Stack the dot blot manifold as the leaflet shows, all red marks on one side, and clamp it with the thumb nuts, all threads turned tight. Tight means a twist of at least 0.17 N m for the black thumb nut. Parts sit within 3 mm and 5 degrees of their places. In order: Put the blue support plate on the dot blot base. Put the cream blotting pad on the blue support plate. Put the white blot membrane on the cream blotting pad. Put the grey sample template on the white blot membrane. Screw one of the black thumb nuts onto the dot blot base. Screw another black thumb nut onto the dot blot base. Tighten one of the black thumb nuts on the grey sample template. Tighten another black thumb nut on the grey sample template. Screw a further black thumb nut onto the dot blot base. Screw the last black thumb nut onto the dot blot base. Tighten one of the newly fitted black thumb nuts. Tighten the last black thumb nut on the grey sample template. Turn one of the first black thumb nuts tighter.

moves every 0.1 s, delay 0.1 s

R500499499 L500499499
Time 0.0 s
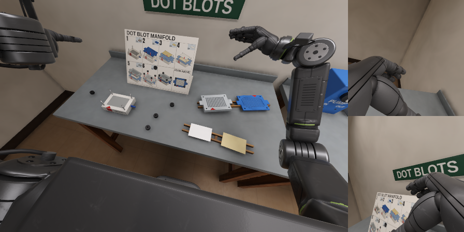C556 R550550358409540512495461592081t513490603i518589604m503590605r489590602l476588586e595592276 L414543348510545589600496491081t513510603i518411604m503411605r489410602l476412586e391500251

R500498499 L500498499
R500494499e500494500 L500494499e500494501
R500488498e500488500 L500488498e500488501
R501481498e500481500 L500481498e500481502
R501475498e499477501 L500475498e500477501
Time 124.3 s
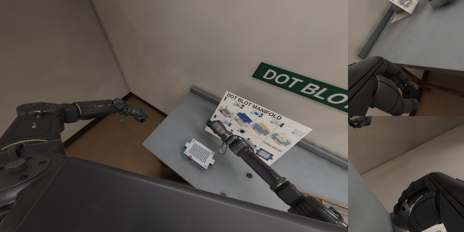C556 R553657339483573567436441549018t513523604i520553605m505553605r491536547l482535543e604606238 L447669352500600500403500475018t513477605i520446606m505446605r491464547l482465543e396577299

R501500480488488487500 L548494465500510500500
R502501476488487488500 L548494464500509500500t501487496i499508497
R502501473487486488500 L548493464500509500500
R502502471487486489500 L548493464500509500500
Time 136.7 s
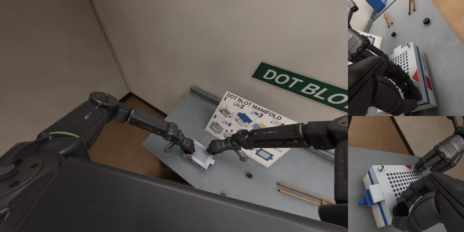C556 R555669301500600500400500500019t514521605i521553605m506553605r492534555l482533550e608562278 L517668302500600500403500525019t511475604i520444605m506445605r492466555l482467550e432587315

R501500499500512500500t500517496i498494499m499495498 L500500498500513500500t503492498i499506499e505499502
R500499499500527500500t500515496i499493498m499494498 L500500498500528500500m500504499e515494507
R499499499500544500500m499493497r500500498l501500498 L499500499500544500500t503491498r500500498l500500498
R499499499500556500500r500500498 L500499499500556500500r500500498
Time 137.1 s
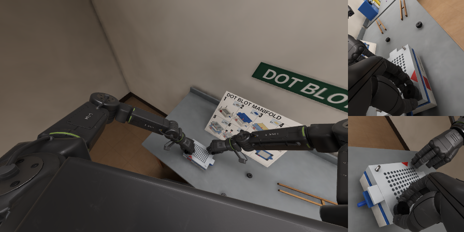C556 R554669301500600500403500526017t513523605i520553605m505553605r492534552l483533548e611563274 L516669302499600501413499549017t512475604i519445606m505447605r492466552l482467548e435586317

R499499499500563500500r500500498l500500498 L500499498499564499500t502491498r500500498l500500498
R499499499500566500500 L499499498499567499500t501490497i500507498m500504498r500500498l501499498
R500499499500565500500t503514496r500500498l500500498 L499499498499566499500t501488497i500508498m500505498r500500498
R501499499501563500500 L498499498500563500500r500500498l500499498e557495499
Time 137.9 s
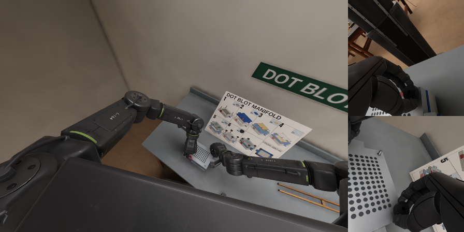C556 R554669301499600500503500600017t514523605i521553605m505553605r492535548l482533544e614584256 L516669302500600500528500596017t512475605i520445606m505447605r492465548l482465544e465584317

Lt502490497i499506498r500499499
Ri498493498r499501499l500501499 Lt502489497
R499499499500500500500 L498499500t503488496i499507498m500505498r500499499
Rt500512497m500494498 Lt502490497i499506498m500504498r500499500
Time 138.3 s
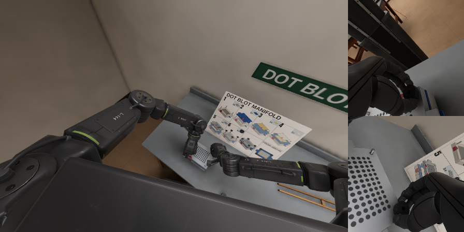C556 R554669301500600500507500600017t514524605i520553605m505553605r491535547l482534543e613585256 L516669302500600500533501594017t511475604i520445605m505447605r492465547l482465543e467584317

R499499499500499500500t500505499i500497499m500498499 Lt501496499i500503499m500502499
R498499499500496499500t500499500i501500500m500501500r501499501l500499501 L497499499501496500500t500501500i500499500m500499500r500501500
R498499500500480499500t500499500i500501500m500501500 L497499499501480499500t500501500i500499500m500499500r500501500
R498499500500460500500t500498500i500502500m500502500 L498499499501459499500t500502500i500498500m500498500
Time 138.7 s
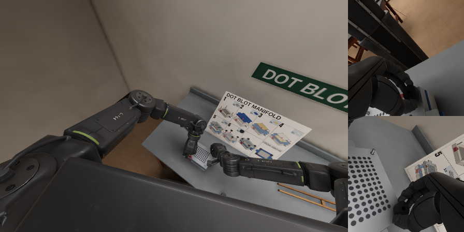C556 R554669301500600500501500600020t514522605i521554606m505555606r492535548l482534544e614584256 L516669302500600500528500596020t511477604i520444605m505445605r492465547l482465543e465584317

R499499499500443500500t500498500i500502500m500502500 L498499499500442499500t501502500i500497500m500497500e452499509
R499499499500434500500t499496500i500505500m500505500 L498499500500433500500t501504500i500495500m500495500
R499499499500431500500t499494500i500506500m500506500r499500503l500500501 L498499500500430499500t502506500m500494500r500502502l500500502
R499498500500431500500t498504500i499498500m501498500r499499507l501499506 L499499500500430499500t502497500i500502500m500502500r500501508l500502507
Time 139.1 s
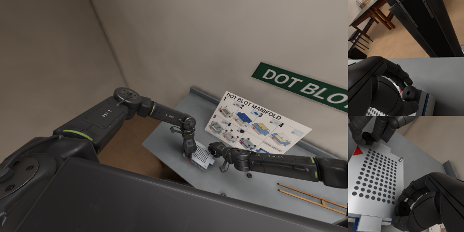C556 R554669301500600500435500576028t514518605i521559606m505559605r492534549l482534544e617573260 L516669302499600501458498591029t511481604i520439605m505441605r492466548l482465543e449583320

R501498500500439500500t499508500i499494500m501495500 L499499500500437498500t501494500i500505500m500505500
R502498500499449500500t499508500e475472547 L499498499499447498500m500505500e480483505
R502498500499457500500t499502499i500493499m500494499 L500497497499456498500t500495500m500501500e478499498
R501499500499463499500i500494500m500494500e481492525 L501497496499463497500t500496500i500500499r500500501e466523485
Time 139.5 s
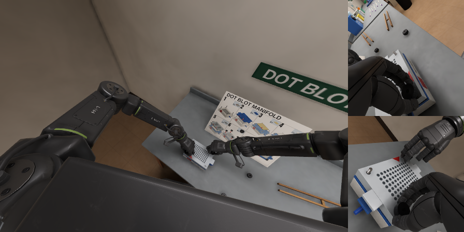C556 R554669301499600501402499522020t514522605i520554606m506555606r491534555l482532550e610563275 L516669302498600501411498546020t512476605i520442606m505443606r492466555l482467550e440578321

R500499500499475499500t499506498i499497499m500498499 L501497498499474497500t500499500i500501500m500502500e467530481
R500500499499487499500t500512497i499496498m499497498r500500499l500500499 L500498499500486498500t501495499i500503500m500503499
Rt501517496i498494497m499496497r500500497l500500498 Lt502490497i499505499m500505498r500500498l501500498e490511492
R500500499500505500500 L501499498500505500500t502488496i499507498m500507497e499503498
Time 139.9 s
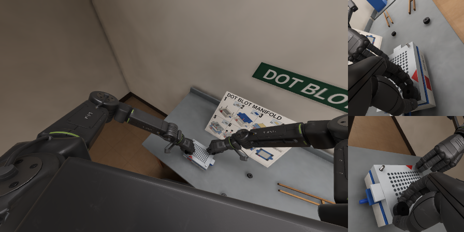C556 R555669301500600500400500500018t514523605i520553605m505554605r491534554l482533549e608562279 L516669302500600500403499525018t511475605i520444605m505445605r492466555l482467550e432586316

R499499499500519500500t500515496i499493498m500495498l501500498 L500500498500519500500r500500497e510495505
R499499499501534500500i499492498m500494498r500500498l501501498 L499500499500534500500t503487496l500500498
R499499499501548500500r500500498 L499499499500547500500r500500498
R499499499500557500500 L500498498500557500500t502488497i499506499r500500498l500500498
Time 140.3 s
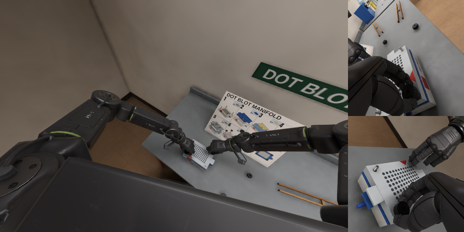C556 R554669301500600500405500532017t512524605i520553605m505554605r492534551l483533546e611563273 L516669302499600501416498554017t512474604i520444605m506445605r492466552l482467547e436584318

R499499500500563501500t502514496r500500498l500500498 L500498498499564499500r500500498l500500498
R499499499500565500500 L500498498498566499500
R500499499500565500500 L499499498499565499500m499505499r500500498l500499498
R500499499501561500500t503515496i499494498r500501498l500501498 L499499498500562500500e556496497
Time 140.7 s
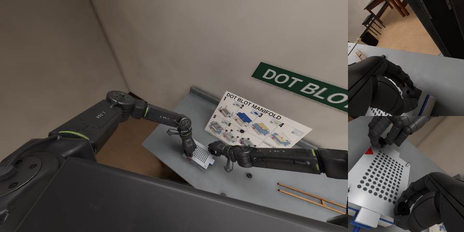C556 R554669301500600499452501588017t512523605i520552605m505554605r492534550l482533545e617575259 L516669302500600500476500597017t512475604i520445605m505446605r492466550l482466545e451586318

R500499499501553500500 L499499499500553500500
R500499498501542500500t502511498i499496499m500496499l500500499 L499498499500542501500t501491498i500504499m500503499l500500499e541491496
R499499499501525500500t500503500i499498500m500499500r500499501l500499501 L498498499500525501500t500497500i500501500m500501500l500501500
R499499499501505499500t499499500i499500500m500501500 L498498499501506501500t500501500i500499500m500499500r500500501l500500501
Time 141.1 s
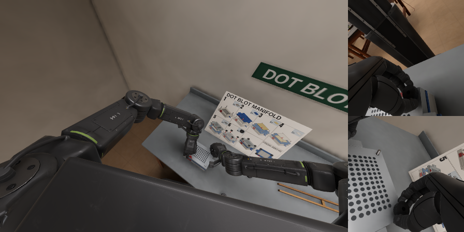C556 R554669301499600500504500600018t513523605i521554606m505554606r492534548l482534544e614584256 L516669302500600499529501596018t512476605i520445605m505447605r492467549l482466544e465584317

R499499499500478499500t499498500i500500499 L498499499501478500500t500501500i500498500m500498500l500500501
R499499499500455499500t500498499i500501499m500502499 L499499500501455500500t500501500i500498500m500497500
R499499499500439500500t500497500i500502500m500502500e511465510 L499500500501439499500t500502500i500497500m500497500
R498499499500432500500t500494500i500507500m500506500r500500501l500500501 L498499500500433499500t501506499i500494500m500494500r500500501l500500501
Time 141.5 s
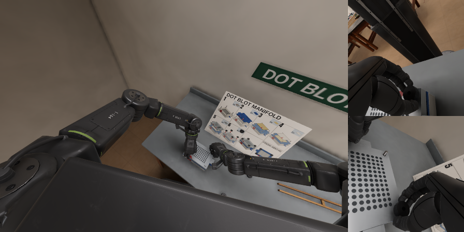C556 R554669301500600500466500594023t512521605i520556605m505556605r492533549l482533544e617578256 L516669302499600501491499600023t511479605i520443606m505444605r492467550l482466545e456584319

R498499499500430500500t500496500i500507500r500500502 L498499500500430499500i500496500r500500502
R499498500500432500500t500506500i500495500m500496500r500501506l501500505 L498499500500432499500t501493500i500505500m501504500r500500505l501501505e458486505
R501498500500440500500i499494500m500495500 L499499500500439499500t500494500i500506500m501505500
R502498500500448500500m500495500e475476543 L499498498499449498500t500494500i500506500m500505500e480485504
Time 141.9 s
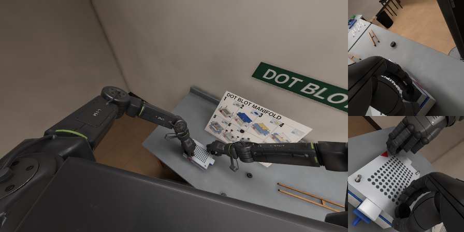C556 R554669301500600501409500542024t513520605i520556606m505556606r492534554l482533548e613565271 L516669302498600502423497564022t512478605i520443606m505443606r492467554l482467549e442580320

R502498500499455500500t500502499i500493499m500494499 L500498497499456498500t500494500i500501500m500501500e470511491
R501499499499467499500i500494500m500495500l500500501e484494521 L501498498499468497500t500496500
R500500499499480499500t500505499i500499500m500499500 L500499499500480498500t501498499i500503499m500502499
R500500499t500510498i499498499m500498499r500500499l500500499 Lt502493497i499505498m500505498r500499499l500500499e487515489
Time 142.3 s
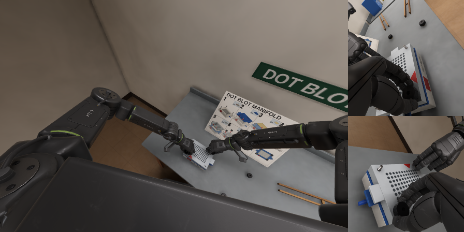C556 R554668301500600501400500501019t514521605i520553606m505553606r492534555l482533550e608561278 L516668302500600500404500527020t511476605i520443606m505444606r492467555l482467550e433584317

R501500499499500500500t500515497i499496498m500497498r500500497l500500498 L500499498501500500500t502491497i499508498m500506498r500500497l500500498
R501500499500513500500t500516496i499494498m500496498 L500500499500513500500t502493498i499506499m500504499e506497502
R500499499500528500500m500494497l501500498 L499499499500528500500l501500498e517491508
R499499499500543500500t500513496r500500498l501500498 L499499500500543500500r500500498l501500498
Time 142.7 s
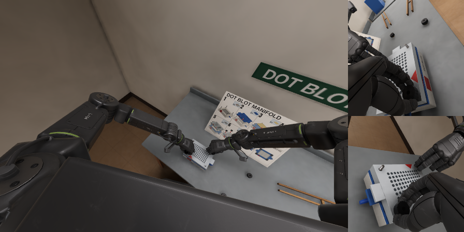C556 R554669301500600500401500512017t513524605i520554606m505554605r492534553l482533548e609562277 L516669302499600500407499537018t512476604i520445606m505446605r492467553l482467548e433585317

R499499499500554500500r500500498 L500499499500554500500t501492498i499506498r500500498
R499499500500561500500r500500498l500500498 L500499498500562500500r500500498l500500498
R499499499501565500500 L499499498499566499500t500492498i499507498r500500498l500500498
R500499499501565500500t502514496r500500498l500500498 L499499498499566499500t500490497i499507498m500504498r500500498
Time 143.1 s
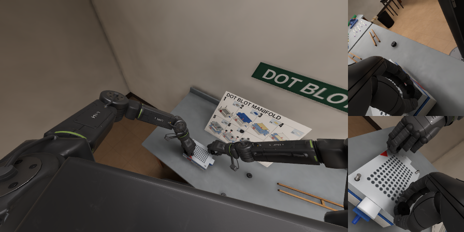C556 R554669301500600500431500572018t512523605i520552605m505554605r492534551l483533546e616570264 L516669302499600501451499587018t512476604i520445605m505446605r492467550l483467546e445586318

R500499499501564500500 L499499499499564500500t501489497i499507498r500499498l500500498e556497498
R500499499501557500500 L499498499500557500500
R500499499501547500500t502512497m500494498r500500498 L499498499500548501500t501490498i499506499m500503499
R500498499501531500500t501506499i499497499m500497499r500500499 L499498500500531501500t501495499i500503500m500501500e531492497
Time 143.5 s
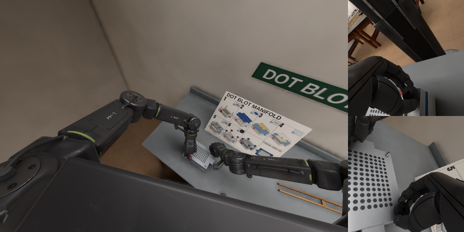C556 R554669301500600500493500600018t513524605i520553606m505554605r492534549l482533544e615582256 L516669302500600500518500598018t511476604i520445605m505446605r492466548l482467544e462585317

R499498499501514500500t499500500i500499500m500501500r500500501 L499498500501514501500t500501500i500500499m500500499r500501501l500500501
R499499499500489499500t499499500i500501500r500500501 L499498500501488500500t500501500i500499500m500499500
R499499499500463499500t499498500i500501500m500502500 L498499499501463500500t500502500i500498500m500498500
R499499500500444499500t500498500i500502500m500502500e512467506 L498499499500444499500t500502500i500498500m500498500
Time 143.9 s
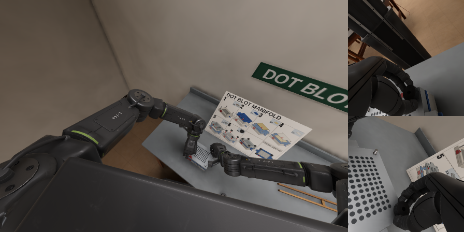C556 R554669301500600500490500600021t512522605i521555606m505556605r492534549l482533544e615583255 L516668302500600501515499599021t511478604i520443606m505445605r492467549l482467545e462584318

R498499499500434500500t500496500i500504500m500504500 L498500499500435499500t500504500i500496500m500496500
R498499499500431501500t500495500i499507500m500505500r500500503l500500501 L498499500500431499500t501505500i500496500m500495500r500500503l500500502
R499499499500430501500t500502500i499501500m500499500r500500506l500500506 L499499501500430499500t501499500i500502500m500501500r499499506l500500505
R501498500500436500500t500508500i499493500m500495500 L499499500500436499500t501494500i500506500m500504500l500500505
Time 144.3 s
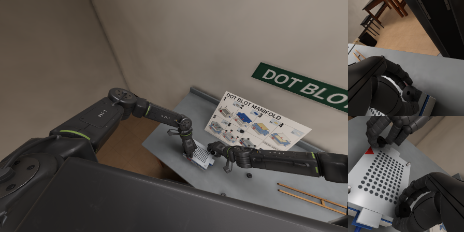C556 R554669301500600500423500564029t512518605i520560606m505560605r492534552l482533546e616570264 L516669302499600502441498581029t512482604i520440606m505440605r492467552l482467547e444583320

R502497500500445500500t500507500i500493500e475470549 L499499499500445498500t501494500e479483506
R502497500499453500500t500502500i500493500m500495500e476482537 L500498497499454498500t500495500i500506500m500504500e475500497
R501499500499462499500t499501499i500493499m500495500 L500497497499463497500t500496500i499501499m500499500
R501500500499475499500t499504499i500497499m500499500 L500498498499476498500t500498499i499503499m500501499
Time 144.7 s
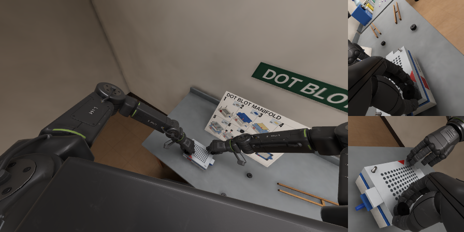C556 R554669301499600501400499510020t513521605i520554607m505554606r492534555l482533550e608562277 L516669302499600500406499535020t511478605i520445606m505444605r491466555l482467550e435582319

R500500499t500509498i499494498m500498499e495501506 Lt502492498i499503499m500502499r500500499l500500499e483519487
R501500498500497500500t500514497i499493498m500497498r500500498l500500498e501504498 L500500499t503489496i499507498m500506498r500500497l501500498
R501500498500507500500t501516496i498491498m500495498e505504493 L500500499500507500500t502489497i499508498e501502500
R500500498500521500500i498491497r500500497 L500500499500521500500t502489497m500506498l501500498e513492507
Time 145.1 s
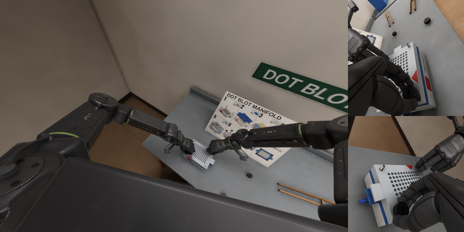C556 R554669301500600500400500502018t513523605i521553606m505554605r492534554l482533549e608563278 L516669302500600500404500527018t512475604i520445605m505445605r491466553l482467548e431586316

R499499499500537500500t501513496m500494498l501500498 L500500500501537501500t502491498i499506499m500504499r500500498l501500498
R499499499500550500500r500500498 L500500500501550500500t501493498i499505499m500503499r500500498
R500499499500559500500t503514496r500500498l501500498 L500499499500559500500t500491498i499506499m500504499r500500498l500500498
R499499499500564500500e520533453 L500499498499565500500t499490497i499508498r500500498l500500498
